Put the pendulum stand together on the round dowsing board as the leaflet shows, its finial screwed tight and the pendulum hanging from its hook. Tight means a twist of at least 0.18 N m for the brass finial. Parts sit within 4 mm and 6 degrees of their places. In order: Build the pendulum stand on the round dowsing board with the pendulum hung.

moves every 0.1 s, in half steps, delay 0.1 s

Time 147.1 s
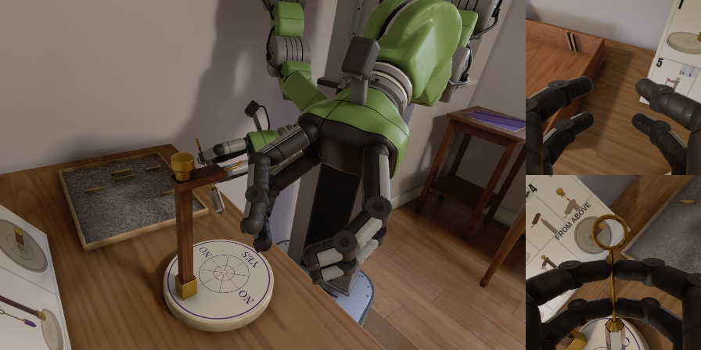C529 R482572375408529473490550586001t518491630i518508630m482508630r482492630e522537465 L508543300451554431418500558036t518526646i518474647m482474647r482526647e582526404

R544480471527462538500
R541480471525464539500
R535480470524466538500
R531480469520468533500
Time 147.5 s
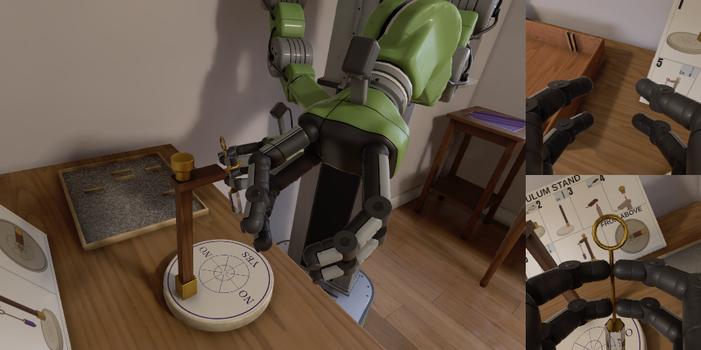C529 R492567368413511453456524587001t518491630i518508630m482508630r482492630e522538467 L508543299451554431418500558036t518526646i518474647m482474647r482526647e582526404

R524480469516474528500
R518484475512478524500
R510488481507486515500
R505492488505490509500
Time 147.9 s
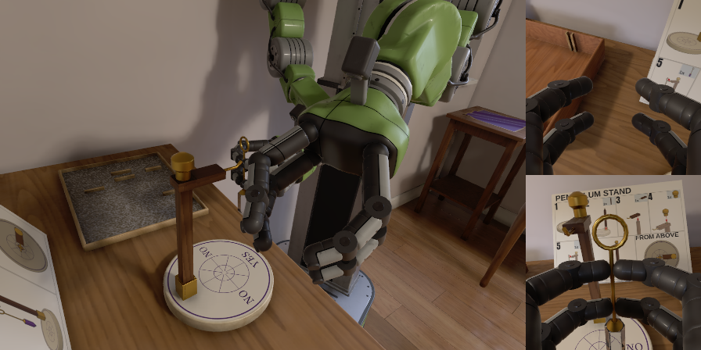C529 R497563361421501439439504579001t518491630i518508630m482508630r482492630e522538468 L508543300451554431418500558036t518526646i518474647m482474647r482526647e582526404

hold
R500498500
hold
R500498503
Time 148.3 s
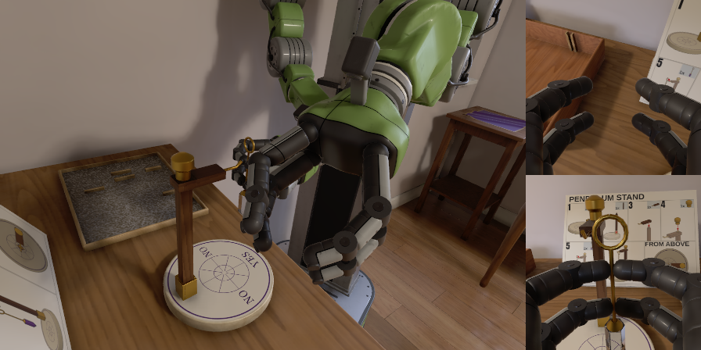C529 R497563359423500436436501577001t518491630i518508630m482508630r482492630e522538468 L508543300451554431418500558036t518526646i518474647m482474647r482526647e582526404

R500498503e502484493 Le501488502
R499500493e504482483
R500502482e508488475
R500508472e507496468
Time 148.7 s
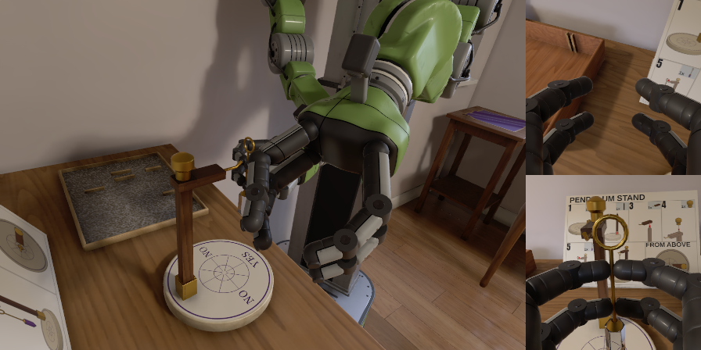C529 R497563357423500436436501577001t518491630i518508630m482508630r482492630e523535465 L508543300451554431418500558036t518526646i518474647m482474647r482526647e582525405

R499506464e509492461
R494506465e507492462
R488504473499498498500i500498499
R483502480
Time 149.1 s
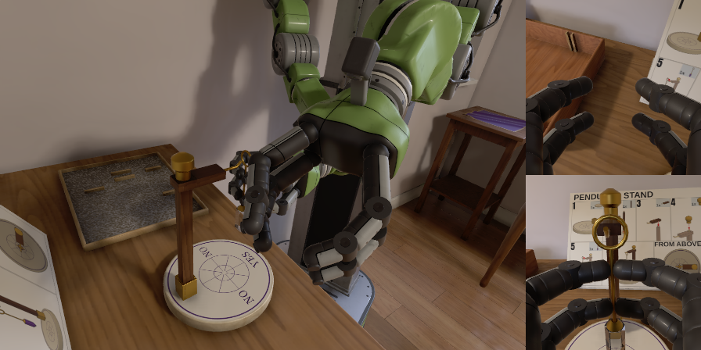C529 R496565350423500436436502577001t518491630i518508630m482508630r482492630e524534458 L508543299451554431418500558036t518526646i518474647m482474647r482526647e582525404

R480502486
R480502488500500500500
R484504490
R489506493
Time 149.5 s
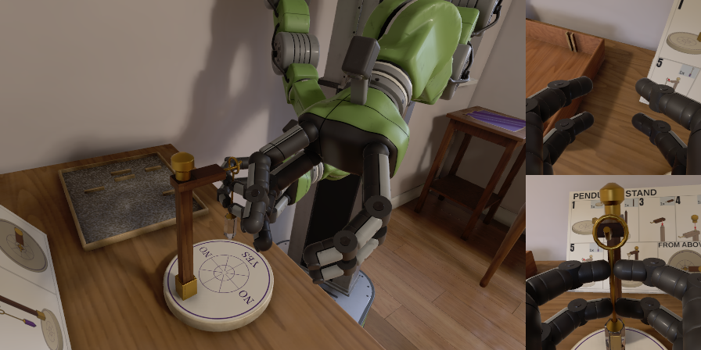C529 R492565346423500436436502577001t518491630i518508630m482508630r482492630e524533455 L508543300451554431418500558036t518526646i518474647m482474647r482526647e582525405

R493508498
R497506500
R500504503
R500502503
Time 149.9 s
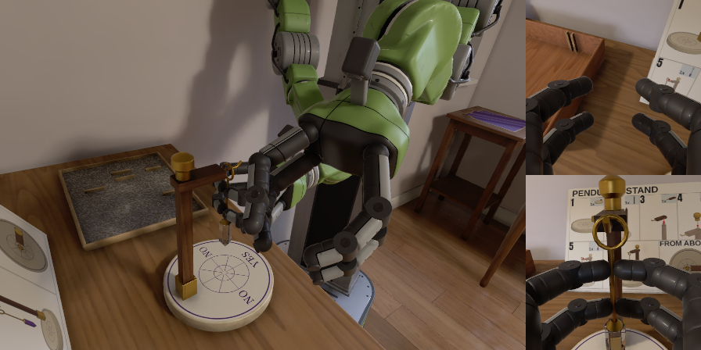C529 R491567346423500436436502577001t518491630i518508630m482508630r482492630e524533453 L508543299451554431418500558036t518526646i518474647m482474647r482526647e582525405

hold
hold
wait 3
R500498506
hold
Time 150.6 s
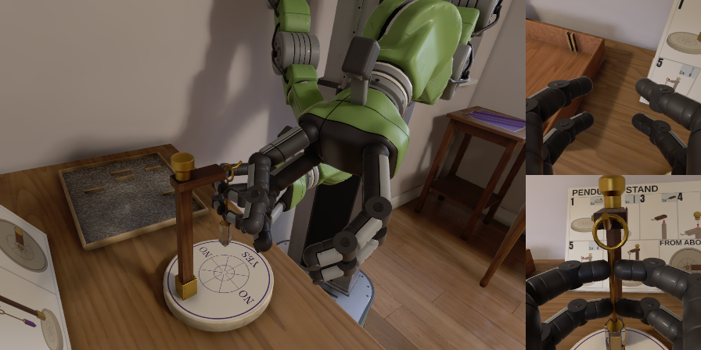C529 R491567346423500436436502577001t518491630i518508630m482508630r482492630e524533453 L508543299451554431418500558036t518526646i518474647m482474647r482526647e582525405

hold
hold
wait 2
Rt500501500i500499500m500498499r500502499
Rt500501500i500499500m500499500r500501500
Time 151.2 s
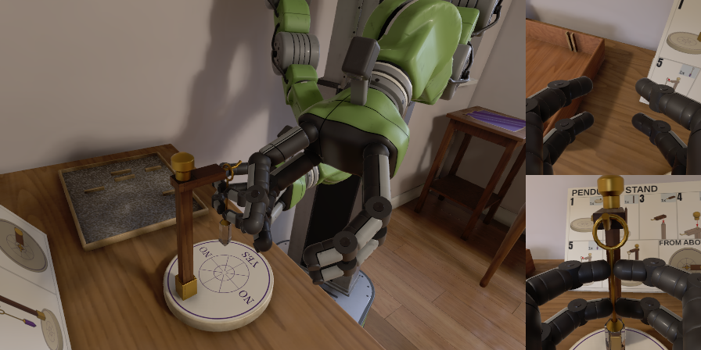C529 R491567346423500436436502577001t518491630i518508630m482508630r482492630e523533454 L508543299451554431418500558036t518526646i518474647m482474647r482526647e582525405

Rt500499500i500501500m500501500r500499500
Rt500498500i500502500m500502500r500498500
Rt500497500i500503500m500503500r500497500
Rt500497500i500503500m500503500r500497500
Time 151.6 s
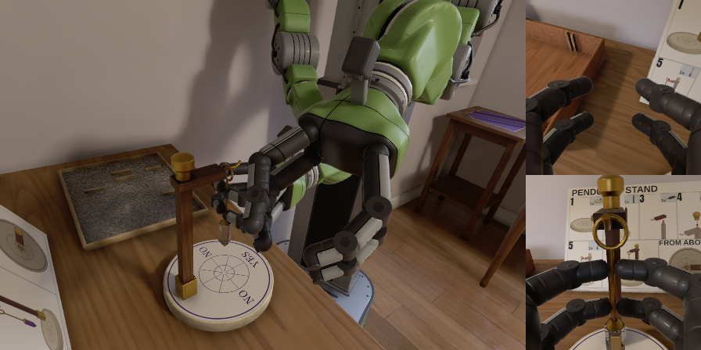C529 R491567346423500436436502577005t518489631i518510630m482510630r482490630e523533454 L508543299451554431418500558036t518526646i518474647m482474647r482526647e582525405

Rt500495500i500505500m500505500r500495500
Ri500505500
Rm500503500r500497500
Rm500502500r500498500
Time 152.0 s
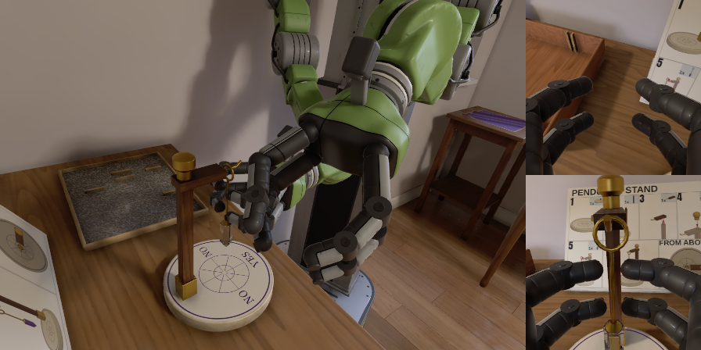C529 R491567346423500436436502577015t518484630i518515631m482515630r482485630e523533454 L508543299451554431418500558036t518526646i518474647m482474647r482526647e582525405

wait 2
R503498503
R506496508
R514494514
R522494523
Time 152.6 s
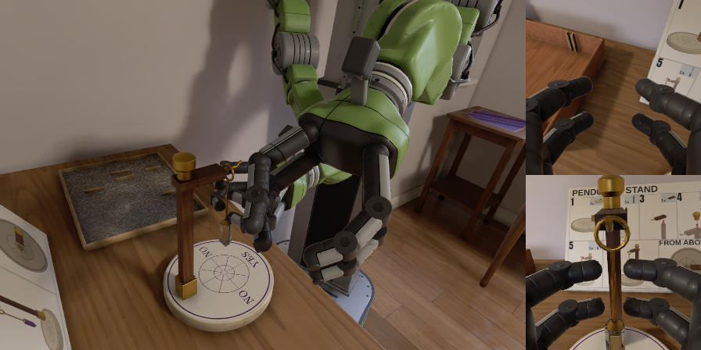C529 R492567347423500436436502577016t518484631i518516631m482516630r482484631e524533455 L508543299451554431418500558036t518526646i518474647m482474647r482526647e582525405

R528492526
R528490526
R524492522
R519494516
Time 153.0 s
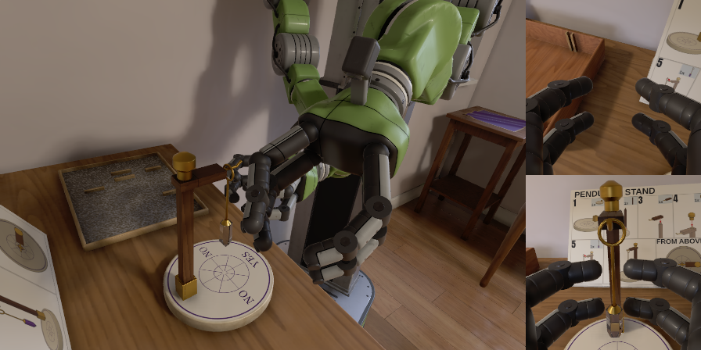C529 R498566352423500436436502577016t518484631i518516631m482516630r482484631e524534459 L508543300451554431418500558036t518526646i518474647m482474647r482526647e582525405

R509498511
hold
hold
R506500500502500499500t500498500i500503500m500503500r500498500
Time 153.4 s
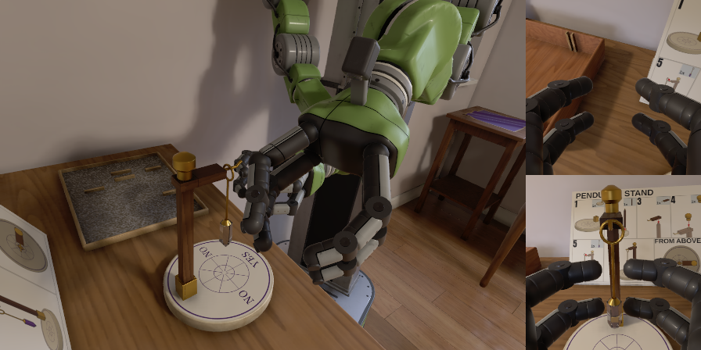C529 R499565353423500436436502577016t518484631i518516631m482516630r482484631e525534460 L508543299451554431418500558036t518526646i518474647m482474647r482526647e582525404

R513500497505500496500t500492500i500508500m500508500r500492500
R525504492509500489500t500488500i500512500m500512500r500488500
R535508489513500484500
R544510484516502479500
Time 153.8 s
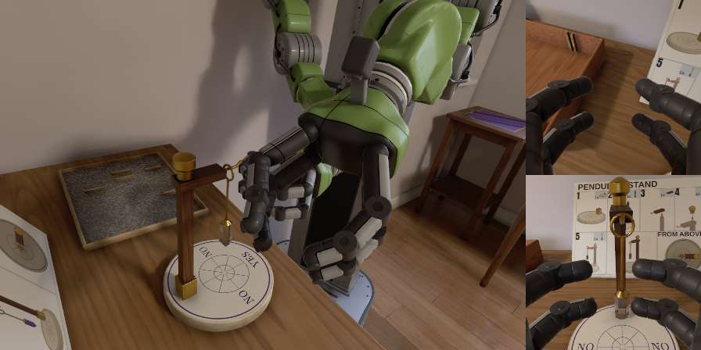C529 R504567351424509436436501577037t518473631i518526631m482526631r482474631e526533458 L508543300451554431418500558036t518526646i518474647m482474647r482526647e582525404

R550512482519502476500i500502500m500502500
R556514479522502474500
R556516479522502474500
R541510484517502480500
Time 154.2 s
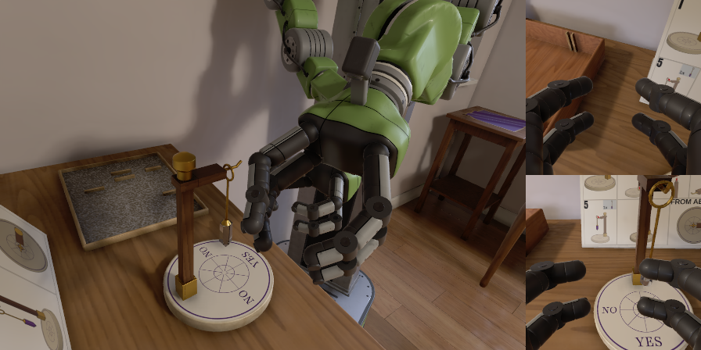C529 R516571347426532440437501578040t518472630i518528631m482528631r482472631e531529451 L508543299451554431418500558036t518526646i518474647m482474647r482526647e582525404

hold
R503498500
R498498504
hold
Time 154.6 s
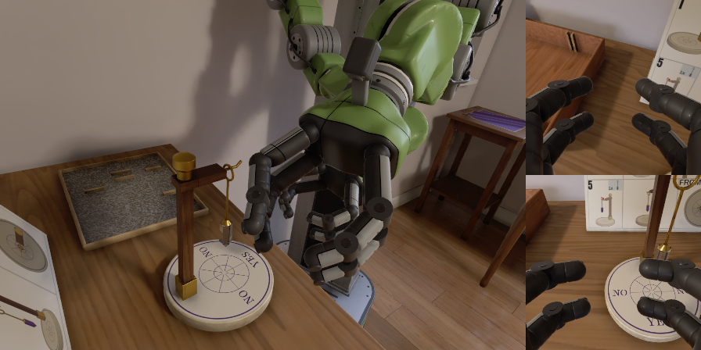C529 R518572345427537442438501578040t518472630i518528631m482528631r482472631e532528449 L508543299451554431418500558036t518526646i518474647m482474647r482526647e582525405

hold
hold
hold
hold
hold
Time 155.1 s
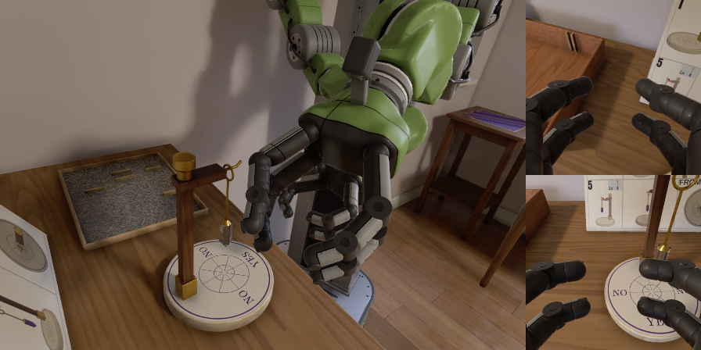C529 R518572345427537442438501578040t518472630i518528631m482528631r482472631e532528449 L508543299451554431418500558036t518526646i518474647m482474647r482526647e582525404

hold
hold
hold
hold
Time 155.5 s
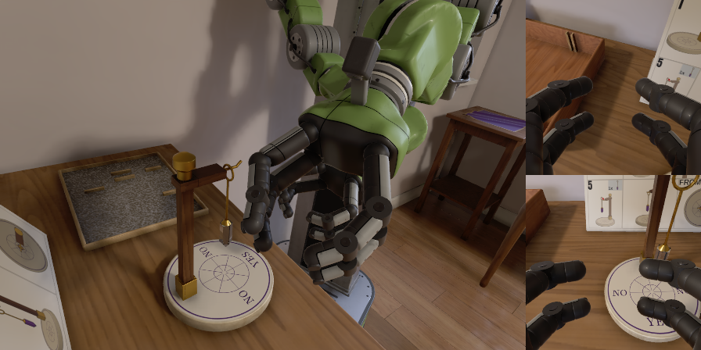C529 R518572346427537442438501578040t518472630i518528631m482528631r482472631e532528449 L508543299451554431418500558036t518526646i518474647m482474647r482526647e582525404

hold
hold
hold
hold
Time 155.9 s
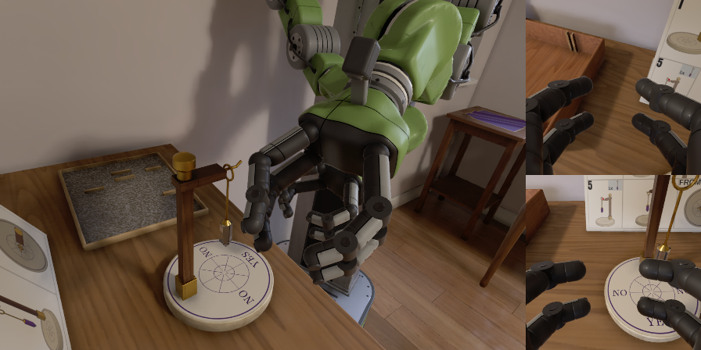C529 R518572346427537442438501578040t518472630i518528631m482528631r482472631e532528449 L508543299451554431418500558036t518526646i518474647m482474647r482526647e582525404

done
